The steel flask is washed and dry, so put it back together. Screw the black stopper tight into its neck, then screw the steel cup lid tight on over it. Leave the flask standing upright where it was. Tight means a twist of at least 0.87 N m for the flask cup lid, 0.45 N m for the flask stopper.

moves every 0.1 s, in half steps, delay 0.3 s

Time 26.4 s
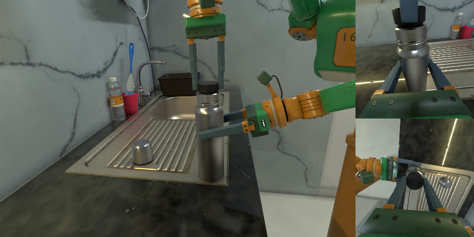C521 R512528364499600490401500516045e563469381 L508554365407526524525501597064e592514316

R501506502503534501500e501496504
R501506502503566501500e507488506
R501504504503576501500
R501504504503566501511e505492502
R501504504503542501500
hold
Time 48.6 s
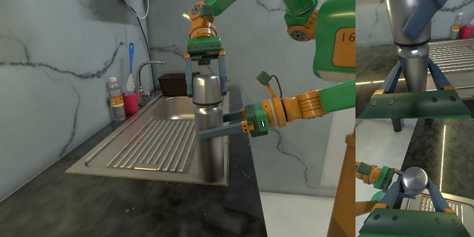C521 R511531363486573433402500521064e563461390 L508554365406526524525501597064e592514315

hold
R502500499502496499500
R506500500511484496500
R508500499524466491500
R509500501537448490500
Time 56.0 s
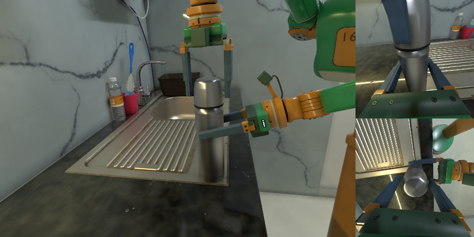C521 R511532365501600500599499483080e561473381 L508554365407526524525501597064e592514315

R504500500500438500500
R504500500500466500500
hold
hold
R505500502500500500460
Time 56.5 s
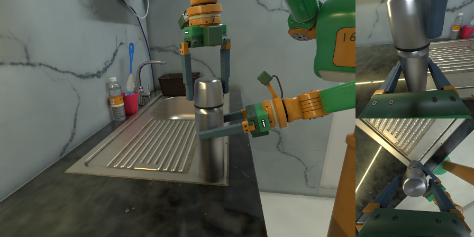C521 R511532365500600500589500545080e561473381 L508554365407526524525501597064e592514315

R505500502500500500460
R504500500500500500460
R504500500500500500490
R504500500500506500490
R505500502501538502490
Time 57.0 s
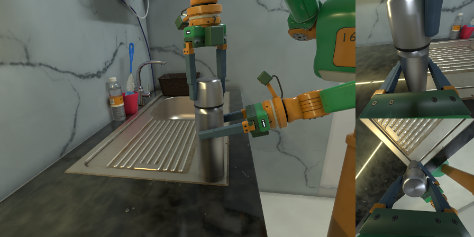C521 R511532365500600500588500547063e561473381 L508554365407526524525501597064e592514315

R504500500501574502500
R504500500501596502500
R504500500503600501500
R504500500501582502500e496504500
R502500499501560504500
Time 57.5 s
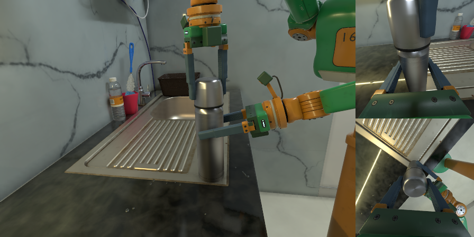C521 R511532365500600500599500515063e561474380 L508554365407526524526501597064e592514315

R503500501501536504500
R505500502500486500500 L504498500500500500500
hold
hold
L503498503
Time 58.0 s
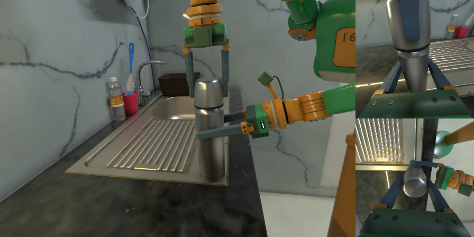C521 R512532365501600500596499471063e561474380 L509554365408526529531500595064e593514314

hold
R503500503500502500500
R503500503500518500500
R503500501500522500500
R504502499500518500500
L503498497501490502500
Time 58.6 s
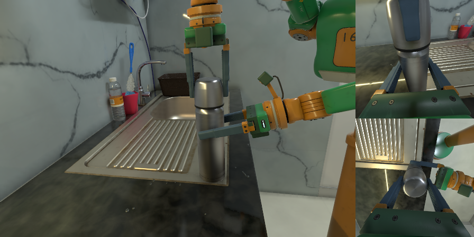C521 R512532365501600499596499474063e561474380 L509554365408526528529501596064e593513314

hold
R505500502500500500500 L503498501500500500500
L503498501500500500500
R504500500
hold
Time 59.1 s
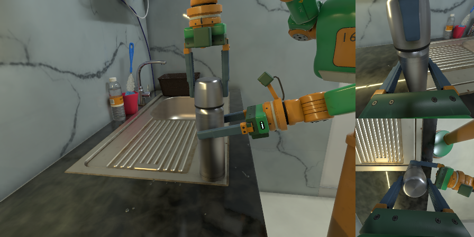C521 R512532365502600500595498469063e561474380 L509554365409527533534500594064e593513313

hold
R505500502500514500500
R504500500500526500500
R504502499500524500500
R504502499499520503500
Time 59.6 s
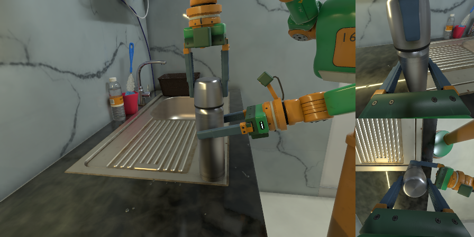C521 R512532365502600500595498469063e561475380 L509554366409527533534500594064e593513313

R505500502500498500500 L503498501500498500500
hold
L503498501
hold
R504500500
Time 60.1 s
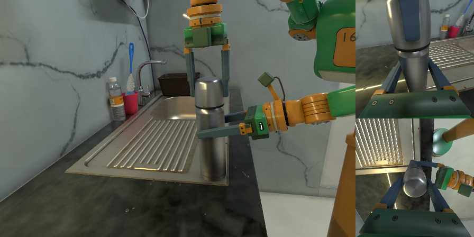C521 R512532365502600500593498465063e560475380 L509554366411527537538499592064e594513312

R504500500500506500500
R504500500500520500500
R504502500501526502500
R504502500501522502500
R504500500500500500500 L504498500500500500500
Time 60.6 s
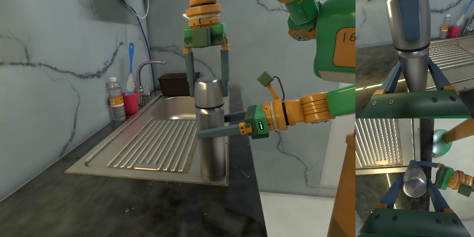C521 R512532365503600501592498462063e560475380 L509554366412527539541498591064e594513311

hold
L503498501
R505500502
hold
hold
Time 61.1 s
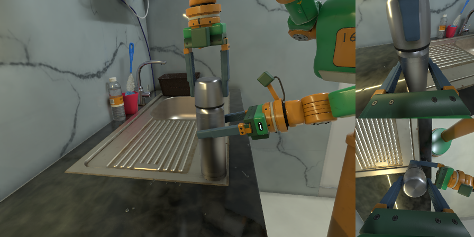C521 R512532365503600501592497460063e560475380 L510554366413528541542498591064e595514311

R504500500500510500500
R504500500500522500500
R504502500501524502500
R504502500501520502500
R504500500500498500500 L504498500500498500500
R503500501500498500500
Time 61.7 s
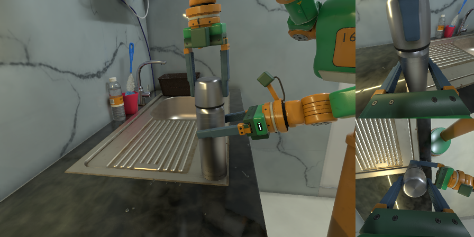C521 R512532365504600501590497456063e560475380 L510554367415528545546497589064e595514310

R503500503 L503498501
hold
hold
R504500500500514500500
R504500500500524500500
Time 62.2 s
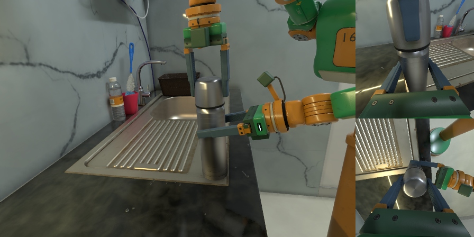C521 R512532365504600501590497456063e560476380 L510554367415528545546497588064e595514310

R504502500501524502500
hold
R505500502500498500500 L504498500500498500500
hold
L503498501
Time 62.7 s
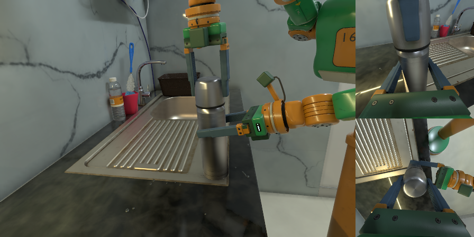C521 R513532365505600501587497451063e560476380 L511554367418529550551496586064e596515309

hold
hold
R504500500500514500500
R504500500500526500500
R504500499501524502500
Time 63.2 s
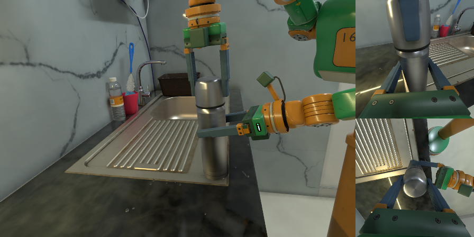C521 R512532366505600501588496452063e559476380 L511554367418529549550496586064e596515309

hold
R505500502500498500500 L504498500500498500500
hold
hold
hold
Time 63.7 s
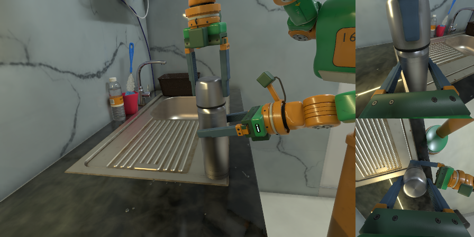C521 R513532365506600501585496447063e559476380 L511554367421529553554495584064e597516308

hold
R504500500500514500500
R504500500500526500500
R504502500501526502500 L502498499
hold
R505500502500498500500 L504498500500498500500
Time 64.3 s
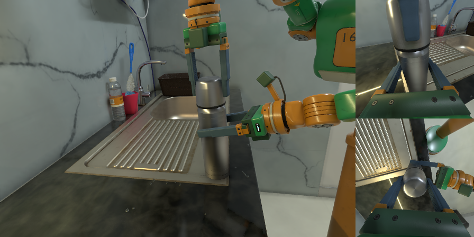C521 R513532366507600501584495445063e559476380 L512554368422530555556495583064e598517308

hold
hold
hold
hold
R504500500501514502500
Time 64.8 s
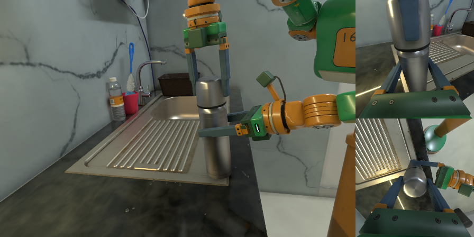C521 R513532366507600501582495443063e559476380 L512554368423530556557494582064e598517308

R504500500501526502500
R504500499501524502500 L501498497499496503500
R502502499
R505500502500498500500 L504498500500498500500
hold
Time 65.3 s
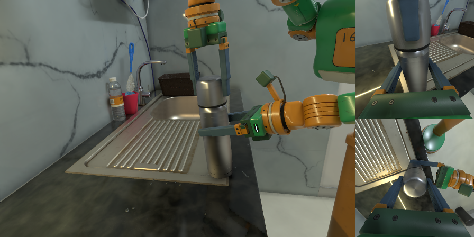C521 R514532366508600501579494439063e559476380 L513554368426531560561492579064e599519308

hold
hold
hold
R504500500501514502500
R504500500501526502500
R503502501501526502500
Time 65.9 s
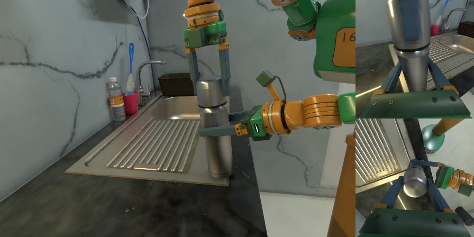C521 R514532366508600501579494440063e559476380 L513554368426531560561492579064e599518308

hold
R505500502500498500500 L503498501498498501500
hold
hold
hold
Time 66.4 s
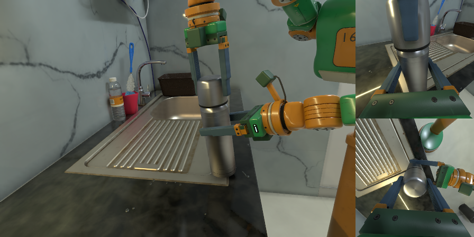C521 R514532366509600500575493434063e559476380 L514554369429531564564491576065e599520308

hold
R504500500501514502500
R504500500501526502500
R504500500501526502500
R502502499
R504500500500498500500 L504498500500500500500
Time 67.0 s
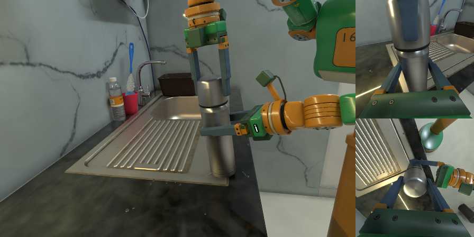C521 R514532366509600500574493433063e559476380 L514554369431531565566490575065e600520308

hold
R505500502
hold
L504496500
R505498502500502500500
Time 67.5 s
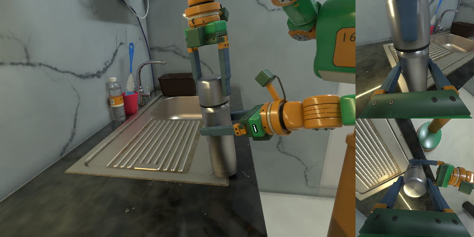C521 R514532366510600500571493430063e559476380 L515554369432532566567489574065e600520308

R504500500500516500500
R504500500501528502500
R503502501501524502500
hold
R504500500500498500500 L504498500498500501500
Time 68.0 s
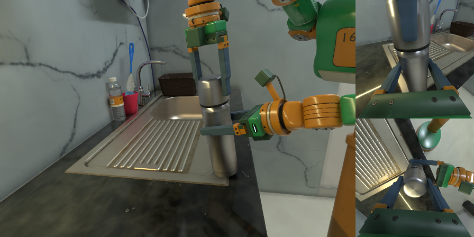C521 R515531366510599499567493426063e559476380 L515554369436532569570488570065e600521308

hold
L504498500
hold
hold
R505500502501514502500
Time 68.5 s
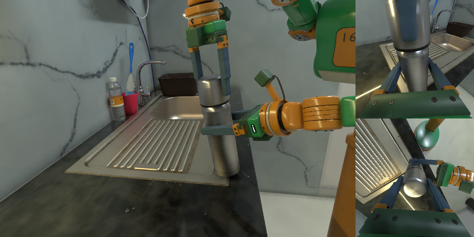C521 R515531366510599499566492425063e559476380 L516554369436532570570488570065e600522308

R504500500501526502500
R504500500501526502500
R502502499
R504500500500496500500 L504498500500500500500
R505500502500494500500
R505500502
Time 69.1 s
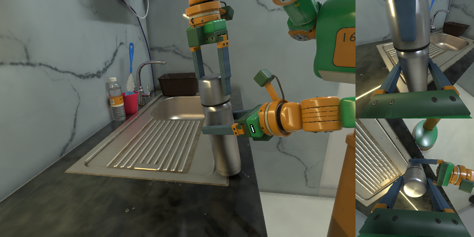C521 R515531366510599499559493420063e560476380 L516553370439532573573487567065e599522309

L506496500501504502500
hold
R505498502500498500500
R505498502503506501500
R505498502503512501500
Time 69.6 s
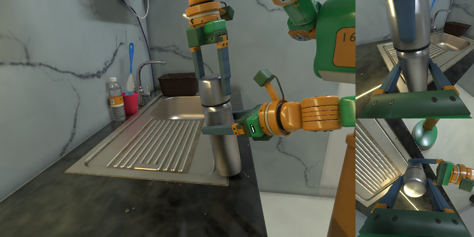C521 R515531366511599499560492420063e559476380 L516554370439532572573487568065e600522309

R504500500503514501500
R503500501503514501500
hold
hold
R501500504501504502500
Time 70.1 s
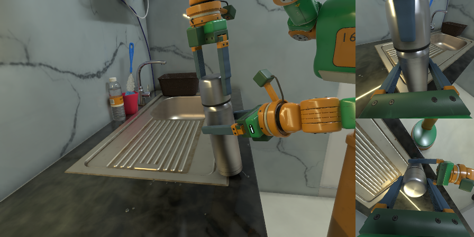C521 R516531366511599499556493418063e559477379 L517553370442532575575486564065e599522310

R501500502499498503517
R503500501499498503500
hold
R505500502
hold
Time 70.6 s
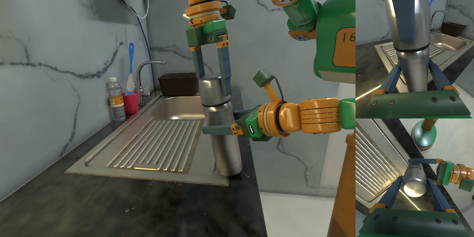C521 R515531366511599499558493419080e559476380 L516553370440532573574487566065e600522309

R505500502500500500500
Re493496509
R505500502500498500500
R503500501495484504500
R503502501490468508500e511482500
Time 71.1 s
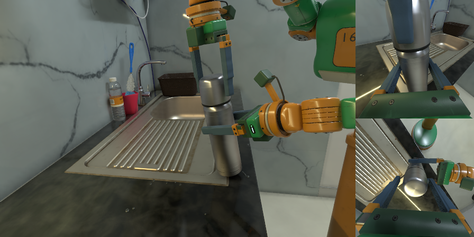C521 R515531366511599499557493418080e559476380 L516553370440532573573487567065e600522309

R502504499480450510500
R502504499476436509500
R502502499471428509500
R503502497471428507500
R503502497475440503500
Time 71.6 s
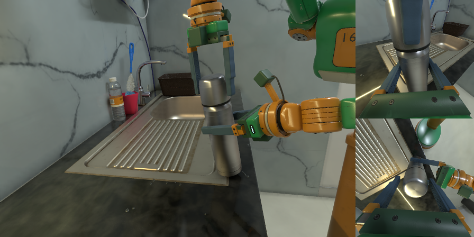C521 R515532366507599492577489437080e562471381 L516553369440532573574487567065e600522309

R506500498483456500460
R506500500492476501460e487508505
R506500500496492501460
R504500500500498500490
R504498500500498500490
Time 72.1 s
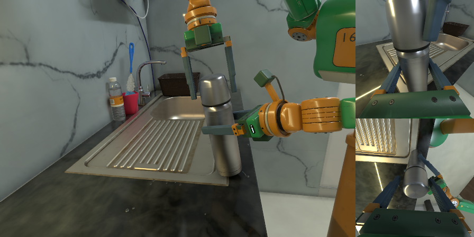C521 R515532365512596476598484487065e560469385 L516554370439532573573487567065e600522309

R503500501501498502490
hold
hold
hold
hold
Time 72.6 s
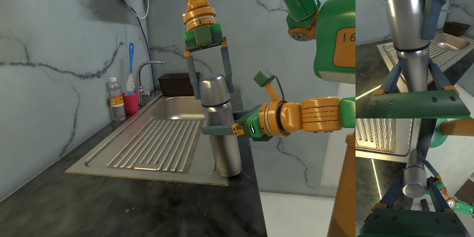C521 R515532365512596476598485488064e559469385 L516554369439532572573487567065e600522309

hold
L506496500500502500515
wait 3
L511496494
L521490481
L536482465
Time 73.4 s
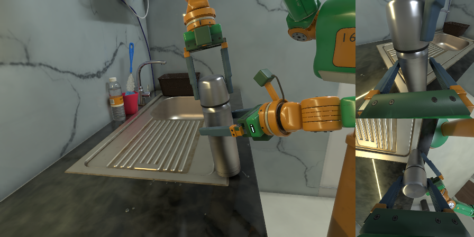C521 R515533365511596476598485488064e560469385 L516553369439532573573487567080e600522309

L549476449
L555472441
L557472440
R504492500500504500500 L547476450
R503484503500510500500 L534482466
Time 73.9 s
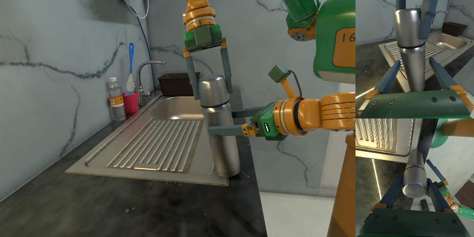C521 R515533365512596476598485488064e559469385 L524550361439532573573487567080e608519298

R497476516501520502500 L521490481
R491472538500528504500
R484474559500532504500
R480484578501532504500
R476494588501534504500
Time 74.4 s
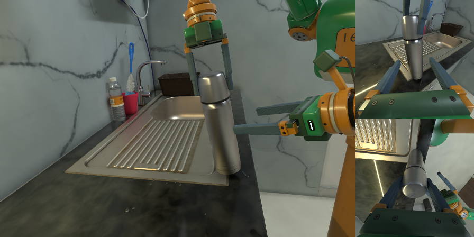C521 R514529367508596475597486479064e561466385 L532545351439532573573487567080e617517292

R474498591501534504500
R475498593503534503500 L503498501
R477498592503534503500
R476498590504534505500
R474498591504534505500
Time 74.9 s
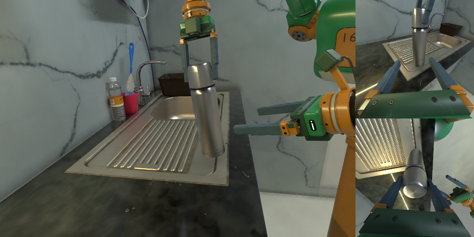C521 R508527387497596473587489451064e560463392 L532545351439532573573487567080e616517292

R477498592503534503500
R475498593503534503500e474504544
R474498591505534502500e476506545
R476498590505534502500
R477498592506534504500
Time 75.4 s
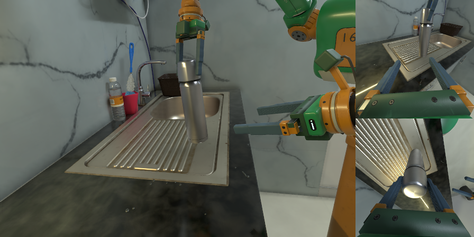C521 R501527413486597478566492425064e554462402 L532545351439532573573487567080e616517292

R477498592504534505500
R477498592504534505500
R477498592505534502500
R478498589505534502500
R480500582505534502500
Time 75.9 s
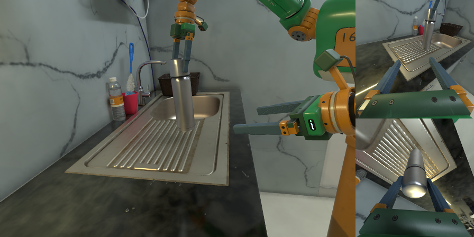C521 R495527435479597485543495410064e549466414 L532545351439532573573487567080e616517292

R485508568505534502500
R490518548507534502500
R496522529505530502500
R500520513505524502500
R503512503503516501500
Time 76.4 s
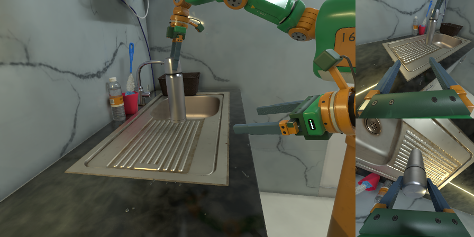C521 R489529456475597495514499401064e545473426 L532545352439532573573487567080e617517292

hold
hold
hold
hold
hold
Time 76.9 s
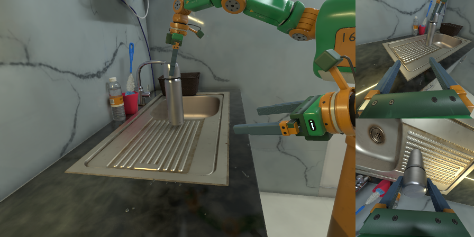C521 R489533458474597502499501400064e544475424 L532545351439532573573487567080e617517292

R503496497
hold
R503498497
hold
hold
